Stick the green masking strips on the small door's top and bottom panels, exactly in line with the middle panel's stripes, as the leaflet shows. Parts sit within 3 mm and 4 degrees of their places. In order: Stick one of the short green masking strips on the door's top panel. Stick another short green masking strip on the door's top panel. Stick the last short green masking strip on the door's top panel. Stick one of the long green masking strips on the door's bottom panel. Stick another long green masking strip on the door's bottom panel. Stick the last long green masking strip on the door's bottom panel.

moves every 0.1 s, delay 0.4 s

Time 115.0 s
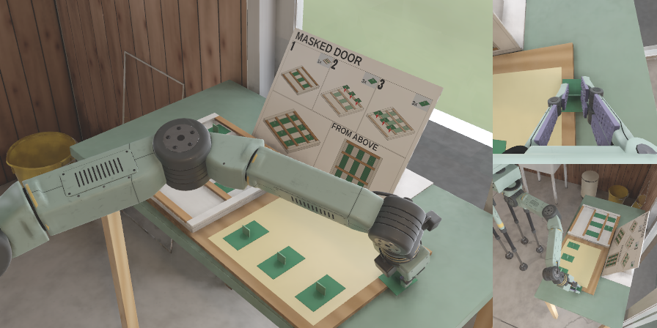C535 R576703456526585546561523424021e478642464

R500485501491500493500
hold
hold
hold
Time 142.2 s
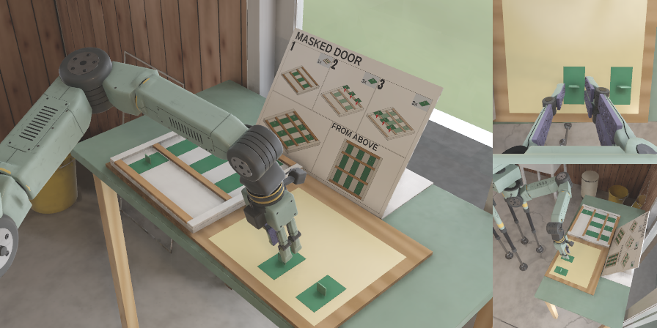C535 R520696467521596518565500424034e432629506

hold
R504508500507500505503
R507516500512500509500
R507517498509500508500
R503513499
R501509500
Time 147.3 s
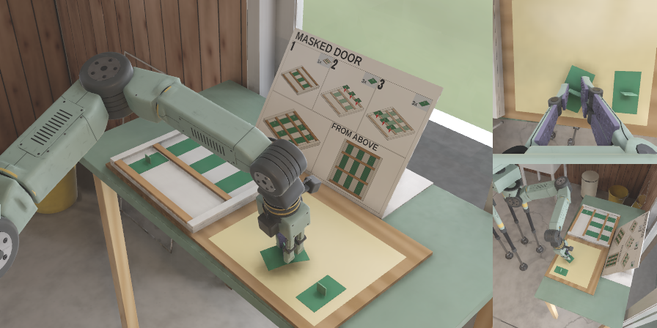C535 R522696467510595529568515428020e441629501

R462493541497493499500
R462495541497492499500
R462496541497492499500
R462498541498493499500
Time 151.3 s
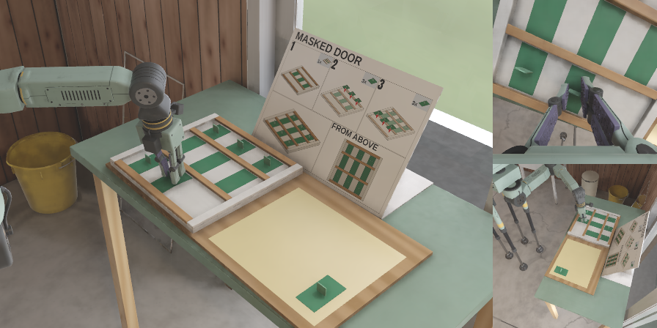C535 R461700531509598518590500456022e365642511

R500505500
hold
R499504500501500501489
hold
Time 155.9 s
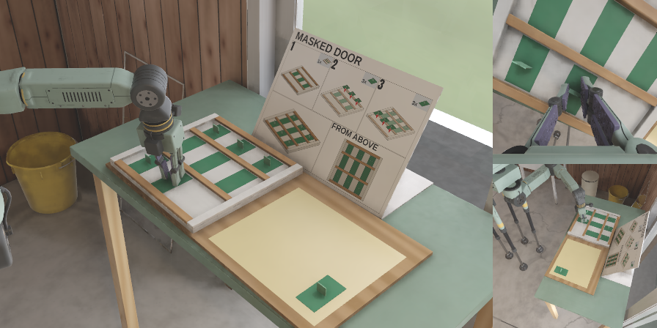C535 R461701531508598518593499464020e366642512

R500500500500500500500
hold
hold
hold
R500500500500500500514
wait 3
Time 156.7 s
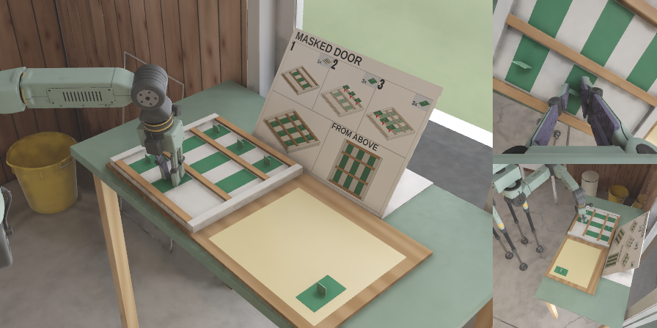C535 R461701531508598517593499464020e366642512

hold
hold
R500497499500503500500
R501490499501510500500
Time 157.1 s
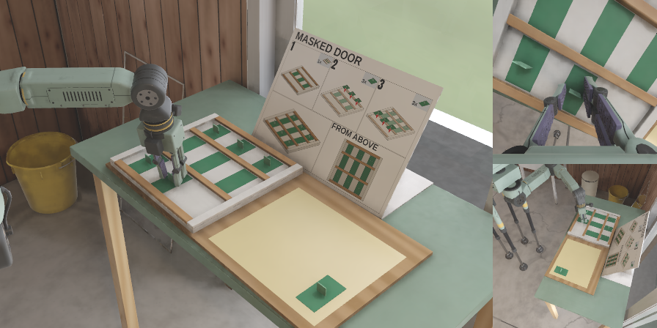C535 R461701531508598517593499464034e366642512

R504481496501516500500
R511475488500518500500
R518474481500519499500
R524477475500520499500
R526483472500519500500
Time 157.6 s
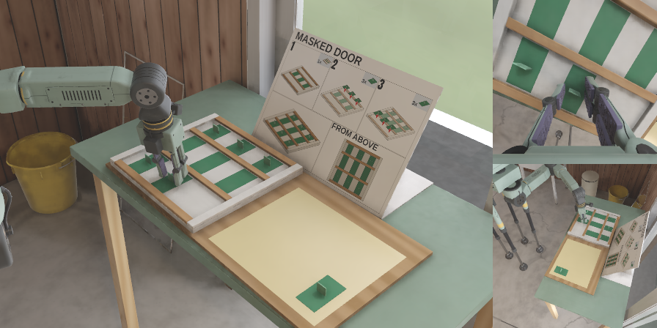C535 R461700531508598517592499461034e365642511

R528487469500519500500
R530489467500519499500
R529492469500519499500
R530493468500519499500
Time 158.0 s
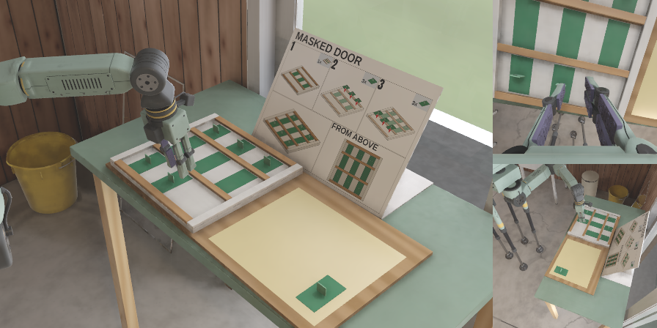C535 R466690526514598515579498439034e369638512

R530495468500519499500
R530496467500519499500
R530498467500519500500
R531499467500520500500
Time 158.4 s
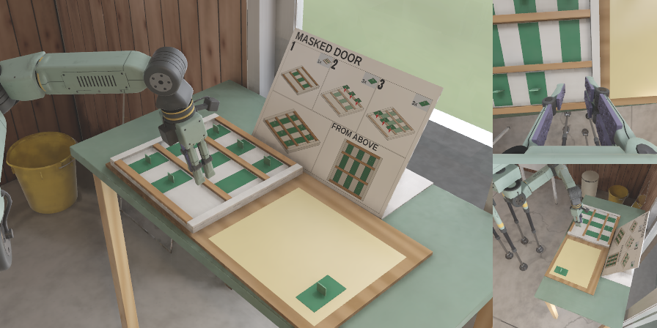C535 R479685511518598511557499418034e379637514

R530500468500520499500
R530500468499519499500
R530501467500519499500e535508499
R531502466500519499500
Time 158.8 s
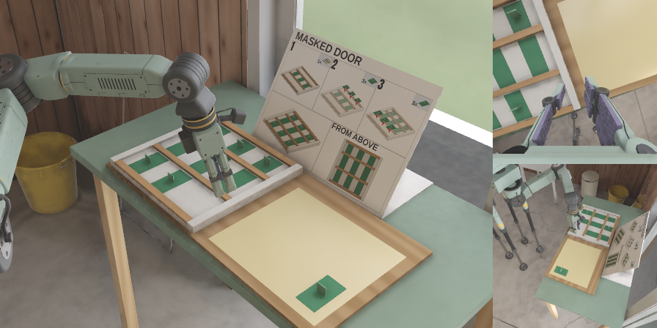C535 R492683498521598506532499405034e392636515

R530504467500519499500
R529504468500519499500
R530505467500520499500
R530506468500519499500
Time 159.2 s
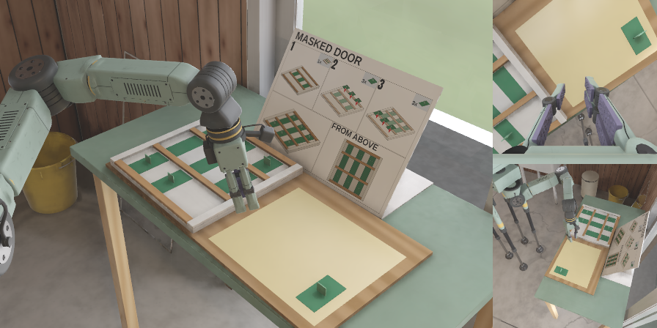C535 R504683485522598499505498400034e407638515

R529508468500519499500
R529509468500519499500
R529511468500519499500
R527513471500519499500
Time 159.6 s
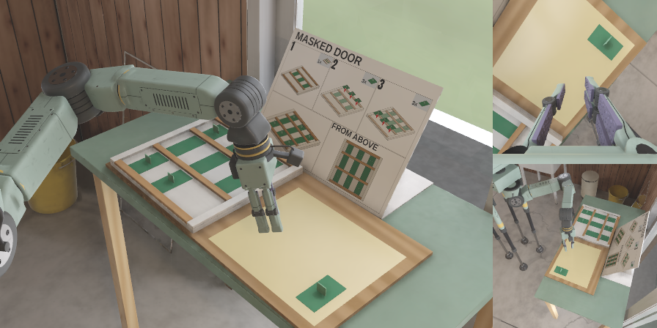C535 R516685471522597493477498403034e422640513

R521515477500519498500
R516514483500519498500
R509513489500519499500
R505510495500516499500
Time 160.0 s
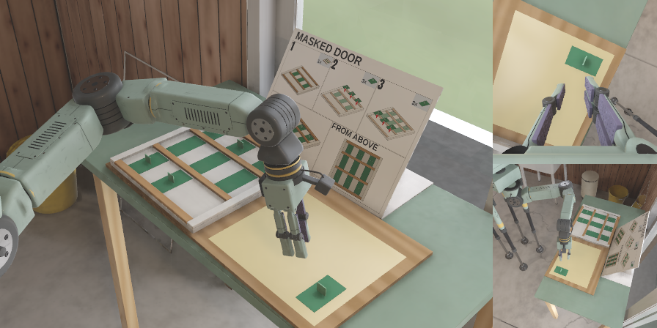C535 R529688458520597488452499412034e437643507

R501506499500509499500
hold
hold
R500500500
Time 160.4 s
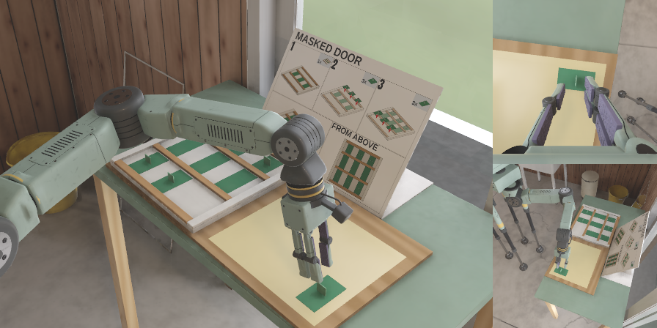C535 R535694451517597483432499426034e446647503

hold
hold
hold
hold
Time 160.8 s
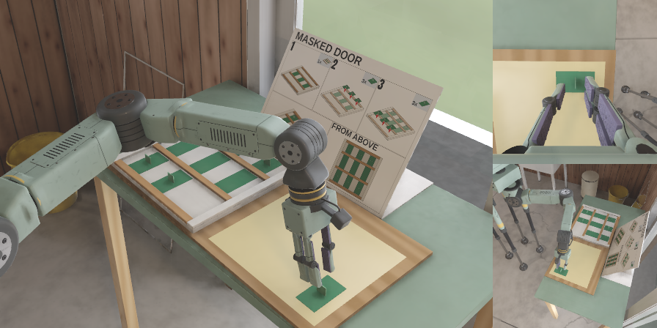C535 R536696450516597481424500435034e446649503

hold
R501500499
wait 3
R500511500500500500480
R500521500
R500523500
R500516499
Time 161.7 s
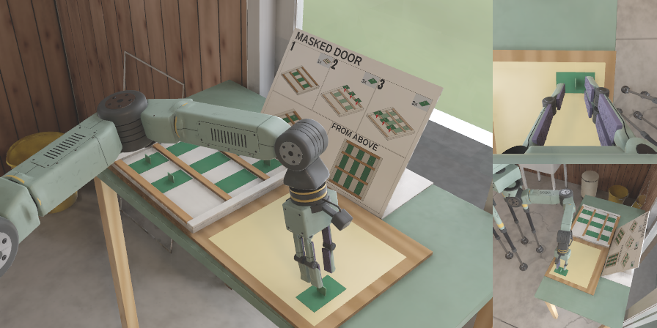C535 R536696450516597481424500435034e447649502

R499509500
R500505500
hold
R500503500
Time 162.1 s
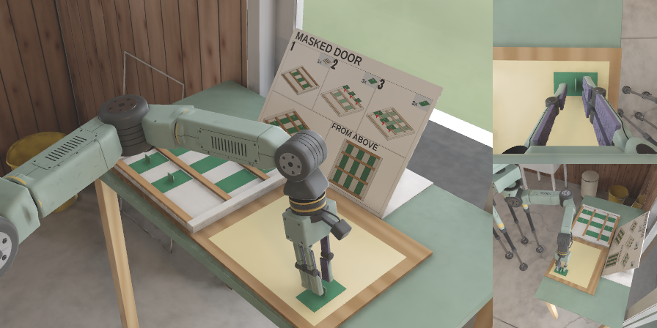C535 R536701450516597481424500435027e446652503

R500503500500500501486
hold
hold
R502502502501500499500
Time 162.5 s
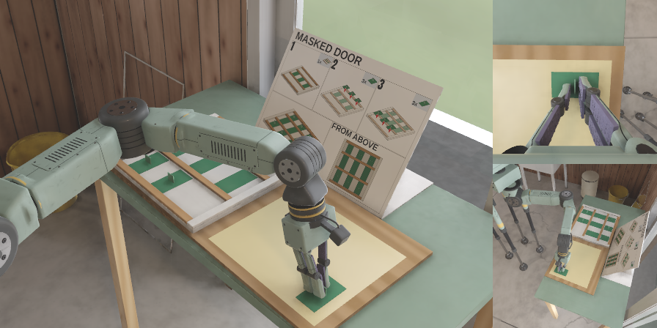C535 R536704450516597481424500435014e446653503

R502502502
hold
hold
hold
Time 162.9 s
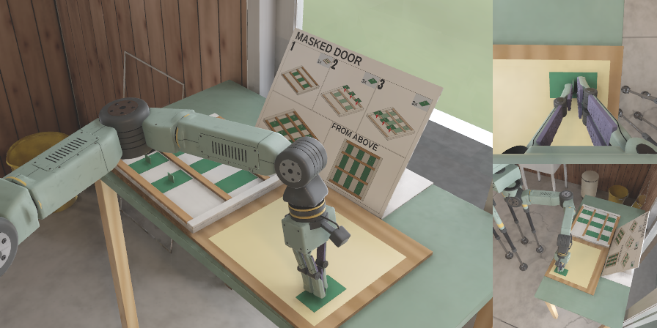C535 R535704449515597481424499435007e447653503

hold
hold
R500502501495500496500
R499501502491500493500
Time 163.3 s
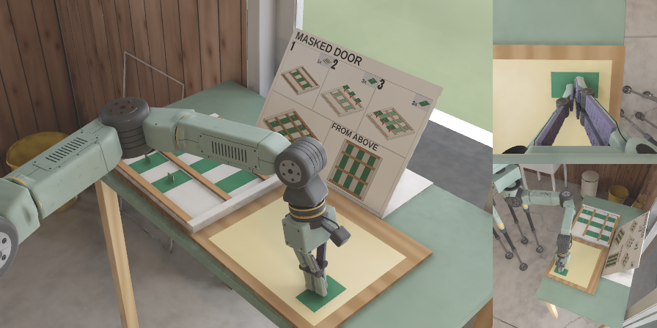C535 R536704449516597482424500435001e447653503

R499501503488500491500
R498500503488500490500
R499499503491500492500
R499498502495499495500
R500497501
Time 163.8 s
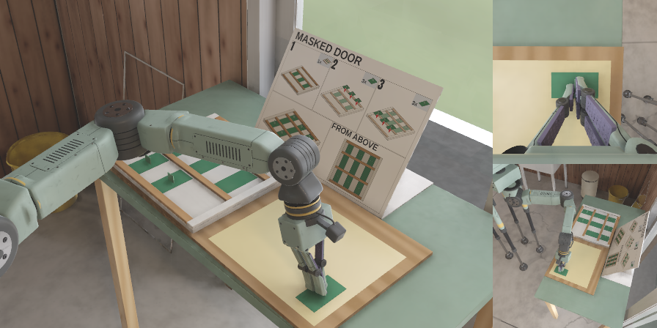C535 R536704450521595475424500435002e444655505

R500495501
hold
hold
R500496501499500498510
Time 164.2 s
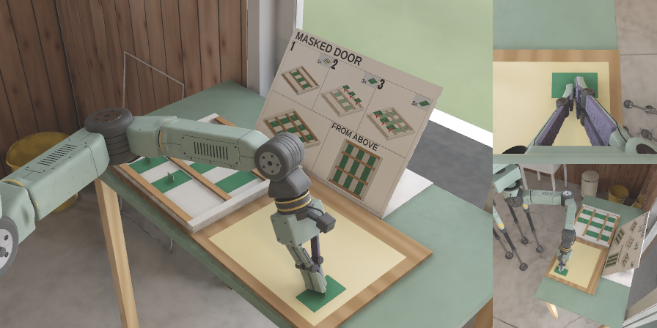C535 R535704450528590467424500435002e437661508

R500497501499500499508
R500497500503500503500
R500500499508500507500
R501501498512500509500
R501503499512499510500
R501502499511500510500
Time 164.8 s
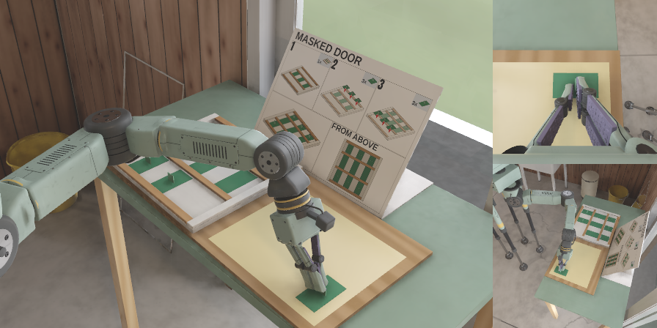C535 R535703451529590466424500435005e436662509

R500504500510500508500
R500503500507500505500
R500504500
hold
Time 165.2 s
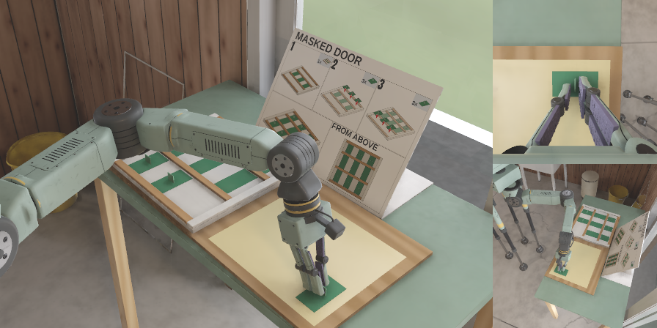C535 R535703450518596479424500435014e444654504

hold
R500502500500500500486
hold
hold
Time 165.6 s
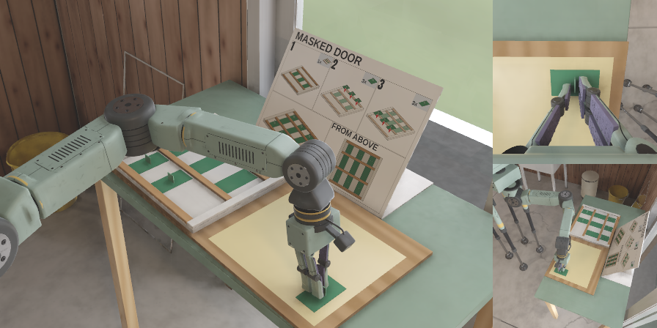C535 R535705450510599488424500435014e450650500

hold
hold
hold
hold
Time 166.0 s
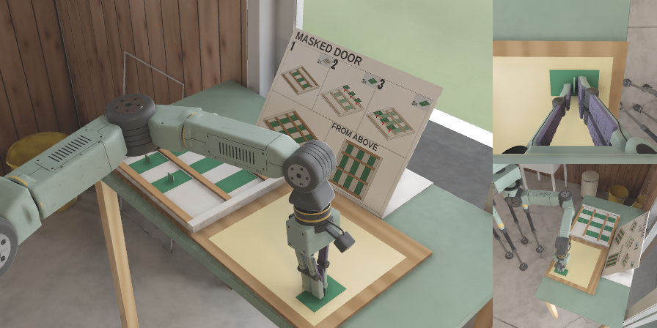C535 R535705450509599489424500435007e450650500

hold
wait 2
R499500500503500493500
R499500500505500486500e482502513
R498500501502501482500
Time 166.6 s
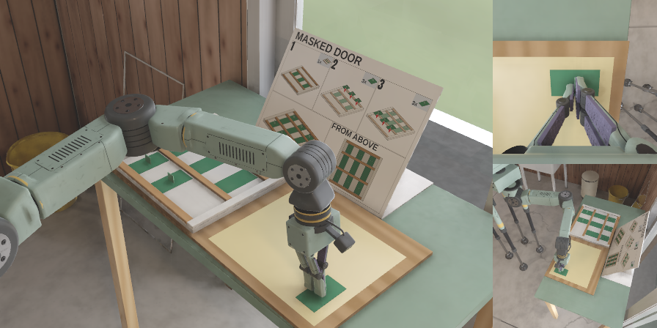C535 R535705450510599489424500435001e450650500

R497500502495503481500
R497500502490503483500
R497500502489504487500
R498501502493503492500
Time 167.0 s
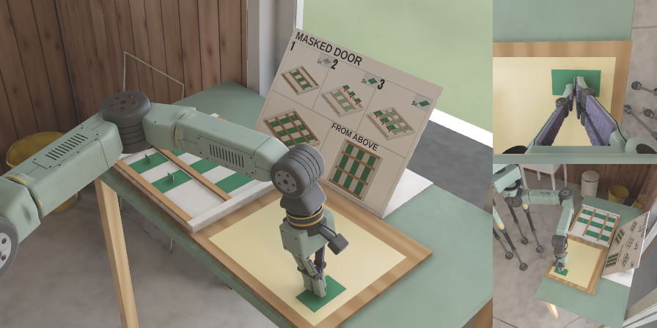C535 R535705450520598493425511435003e447649502

hold
hold
hold
R499500500500501499524
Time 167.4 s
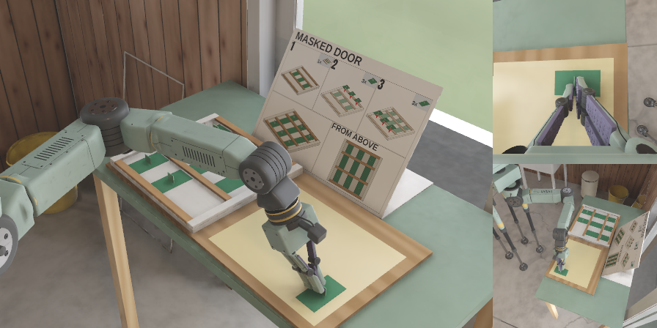C535 R534704451538590481426518436003e435656509

R499498500500500499540
R499494500500493500540
R500491500499486502540
R502488499499483503540
R503487498498482504540
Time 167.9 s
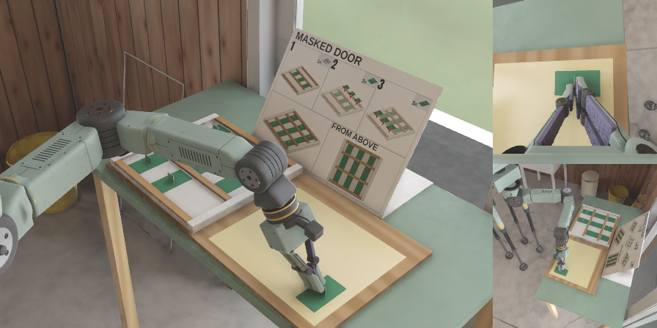C535 R534704451540589479426518435002e433658510

R503490498499482504540
R504494497499481504540
R504498497499481504540
R504499496498482504500
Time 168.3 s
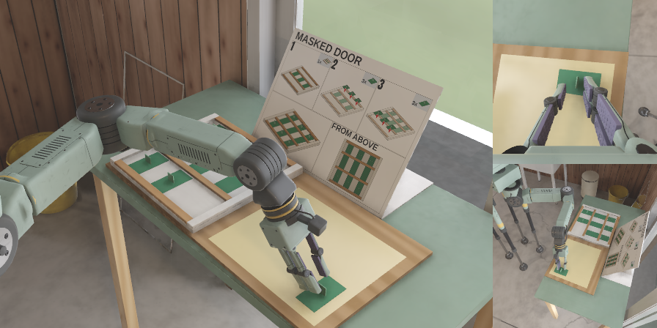C535 R534701451540590484434516426030e434655510

R505500496498482504500
R505500496499481504500
R505500496499482504500
R506500495499481503500
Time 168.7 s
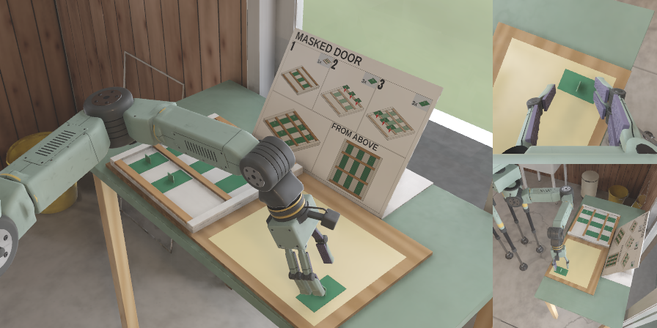C535 R536697450538592493458511410071e440649507

R506500495499482503500
R505500495499482504500
R505500495498482504500
R505500496498481504500
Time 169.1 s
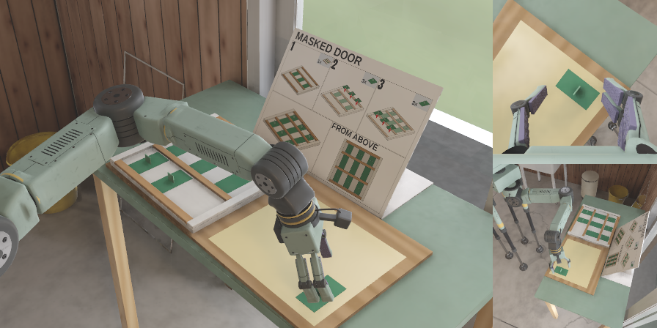C535 R538697448533594501482507402093e446646503

R505500496499481504500
R504500496499482504500
R504500496499482504500
R504500497498482504500
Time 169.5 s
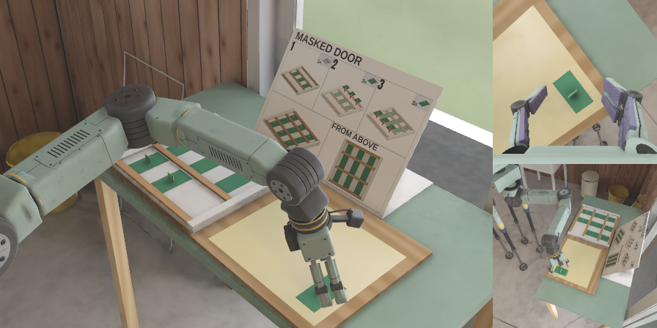C535 R540697446528596506505505400093e452644498

R503500497498482504500
R502500498499482504500
R501500499499481504500
R501502499499483503500
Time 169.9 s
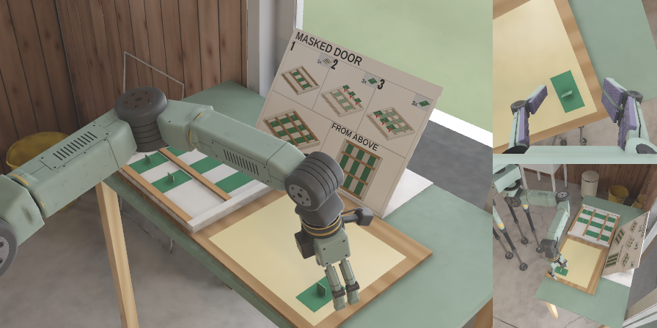C535 R542697445519598511534504406093e458642492

R500511499499489502500
R500520499
R500521501
R500517500
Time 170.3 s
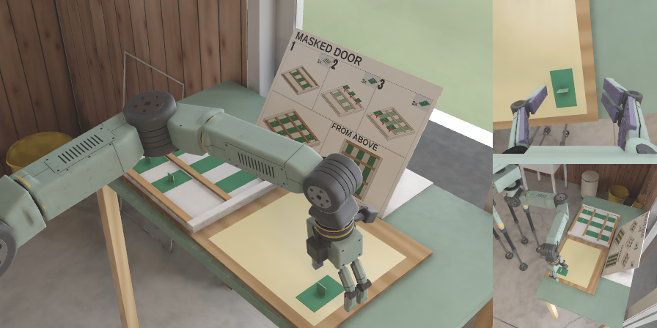C535 R543697444510599513557505418093e462642487

R500510500
R500505500
hold
hold
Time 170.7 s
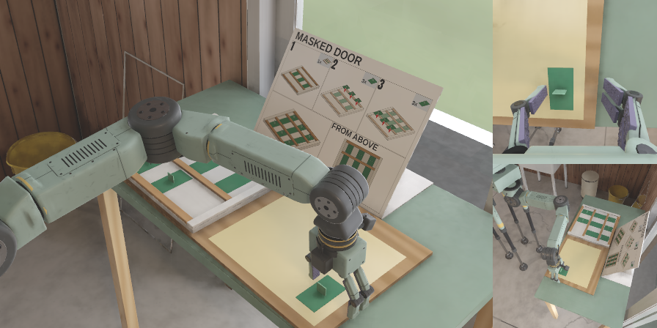C535 R543704443507599513565506424093e464644486

hold
R500501500
R500501500500500500460
R500501500500500500460
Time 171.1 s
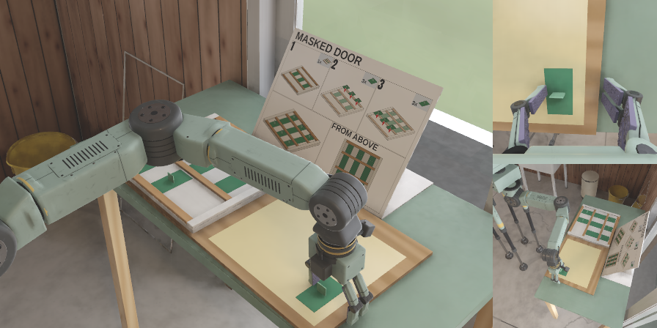C535 R543706443507599513565505424093e464646487

R501500499500500500460
R500500499500500500460
R500500500500500500460
R499500501500500500460
R499500501500500500460
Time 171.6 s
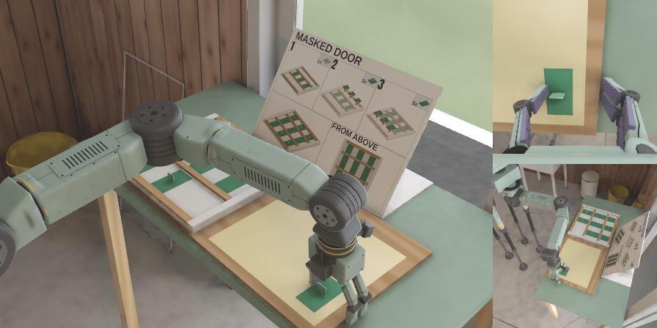C535 R543707443507599513565505424089e464646487

R499500501500500500460
hold
hold
hold
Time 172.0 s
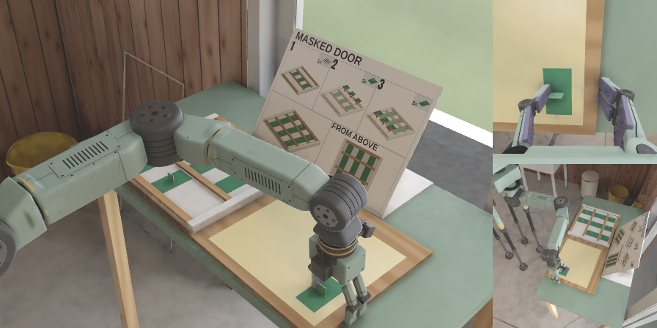C535 R543707443507599513565505424081e464646486

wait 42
R503499497504500504500
R506497493508500506500
R509496490509501507500
R508496490508501506460
R504499495505500504460
